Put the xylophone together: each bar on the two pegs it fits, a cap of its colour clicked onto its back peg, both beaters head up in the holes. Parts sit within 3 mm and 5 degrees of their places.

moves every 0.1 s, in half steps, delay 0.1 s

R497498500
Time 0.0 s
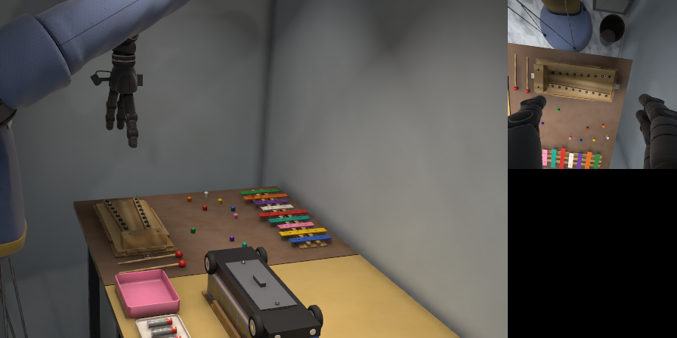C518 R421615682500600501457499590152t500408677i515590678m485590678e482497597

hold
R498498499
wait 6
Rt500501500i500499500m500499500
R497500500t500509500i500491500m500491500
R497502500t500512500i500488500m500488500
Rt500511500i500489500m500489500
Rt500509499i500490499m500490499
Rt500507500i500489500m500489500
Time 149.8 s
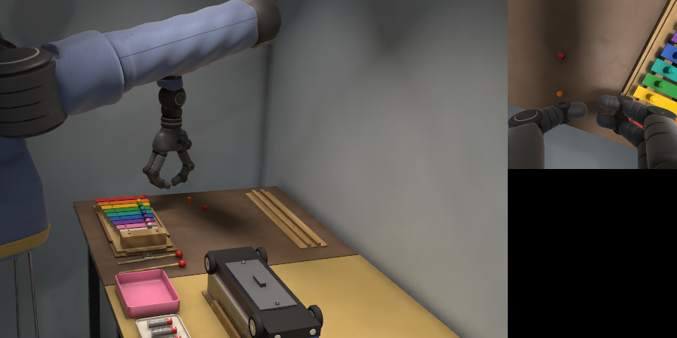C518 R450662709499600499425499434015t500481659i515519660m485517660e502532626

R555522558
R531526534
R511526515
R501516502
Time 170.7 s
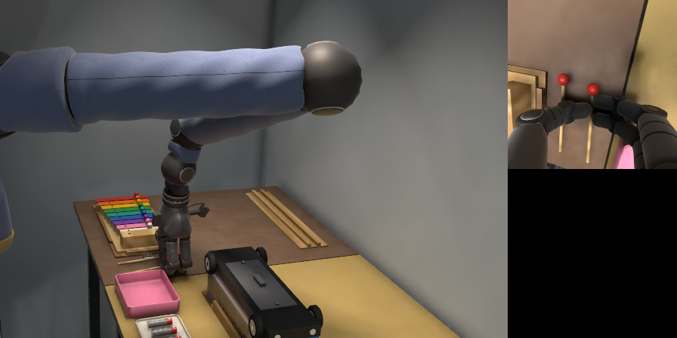C518 R462677608492598516544517412001t500487659i515510660m485510660e531544522

Rt500504498i500497498
R497494499m500501499
R496478502495504498500i500497499
R495460502489512501500m500498499e494464525
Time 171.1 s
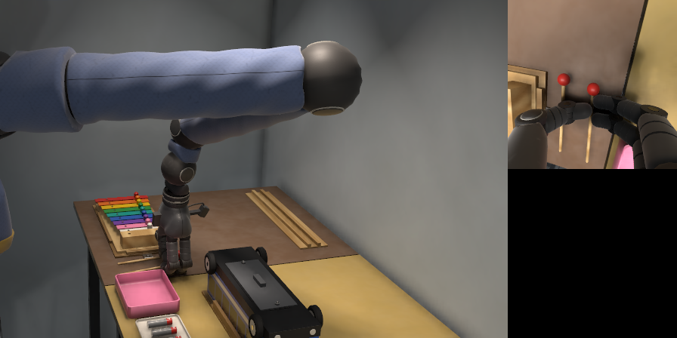C518 R462677608492598516544518412000t500488658i515510659m485510659e531544522

R490446507484532509500t500502499m500497499e495460513
R487442510485554520500t500503499e496472486
R485446511483570530500i500497499m500497499e499488465
R486454513481578535500t500504498m500496498e502504455
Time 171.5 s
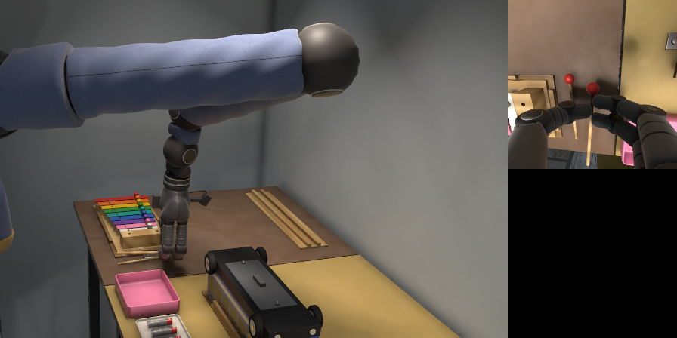C518 R460667609488599509522512403000t500488658i515509659m485509659e530537524

R484458514476580535500t500505498i500496499e503512459
R482460515472580535500t500505497i500496498m500495497e505516463
R482460515468578536500e501516469
R482460515464576536500
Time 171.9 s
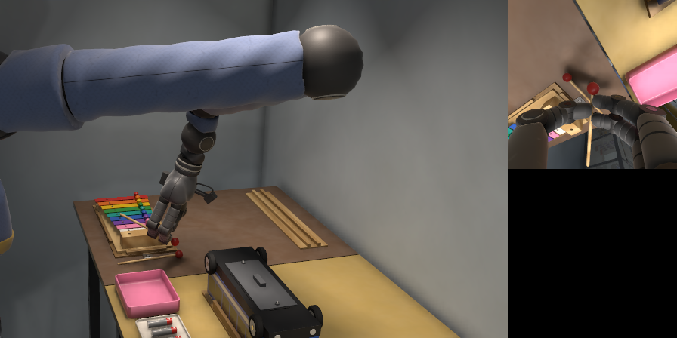C518 R457659611471595507471498404000t500488658i515509660m485509659e530538517

R482462515458572537500
R482464515453568537500
R482468515449566537500e503528497
R481470515444562537500e503532503
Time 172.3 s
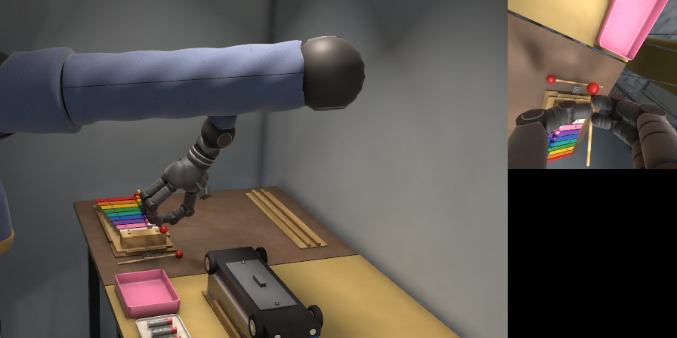C518 R453650615447585502429457444000t500488658i515509660m485509659e531542514

R480470518441558536500e505534506
R479474516438554537500e502544510
R479476516435550536500e504552509
R479478516431546536500e505560511
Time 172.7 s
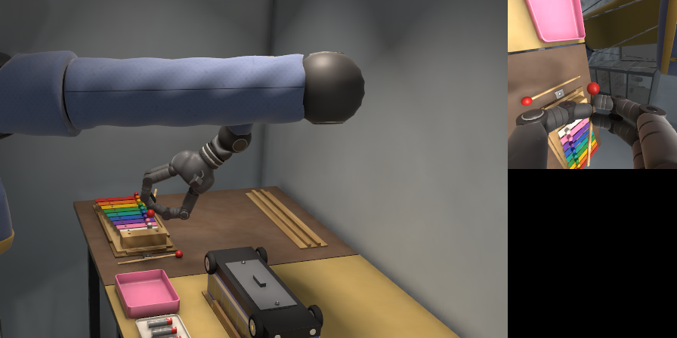C518 R449644618426568498432426501000t500489658i515509660m485509659e532548515

R477480517429542537500e503560512
R475480518427540538500
R474482516424534537500
R474484516423530538500
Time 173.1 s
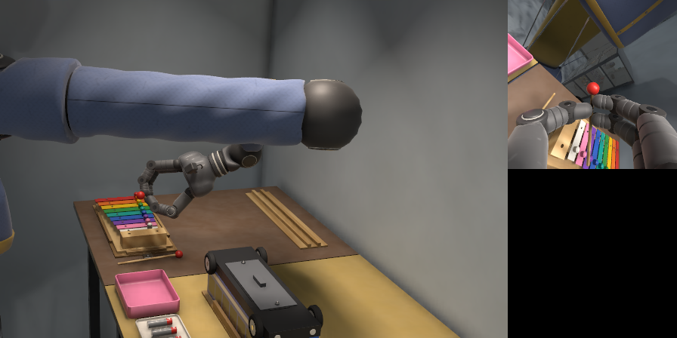C518 R445639621410544495462428558000t500489658i515509660m485509659e532560517

R474486516424524535500
R474488516427520533500e494586496
R476490515438514528500e490578493
R479492512447510524500
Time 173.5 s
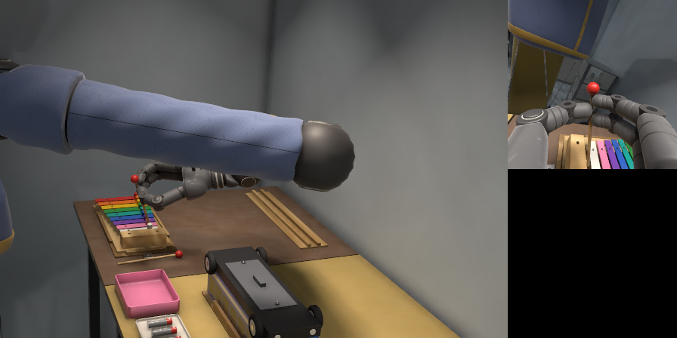C518 R440635625402517495489466593000t500489658i515509660m485509659e531578518

R484494507458506519500
R487496506469504514500
R491498504482502508500
hold
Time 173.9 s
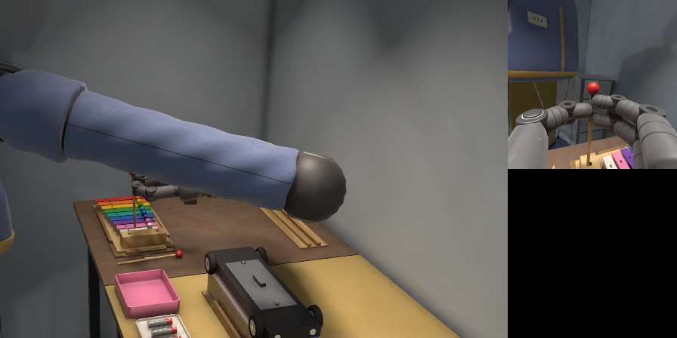C518 R437634627400503496496494600000t500489658i515509660m485509659e529591516

R496498500
hold
hold
hold
R493506508
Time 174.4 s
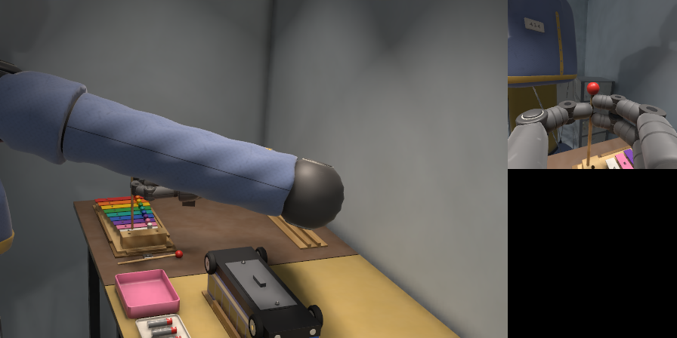C518 R436634627400500497497499600000t500489658i515509660m485509659e528592516

R490514516
R487518515
R488514508
R488512503
